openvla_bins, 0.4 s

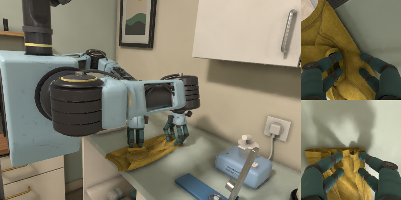R 111 180 882, -8 97 25, 62 24 -74, 30, tips 18 -23 131, 19 23 131, -19 23 131, -19 -23 131. L -66 183 801, -8 97 24, -21 -26 94, 34, tips 18 25 131, 19 -25 131, -19 -25 131, -19 25 131. Base. Camera 1288, 8 -97 -25

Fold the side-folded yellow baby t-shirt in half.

125 109 130 128 128 128 70 128 128 128 128 128 128 128 128 128 128 128 128 127 109 133 128 124 127 78 128 128 128 128 128 128 128 128 128 128 128 128 128 128 128
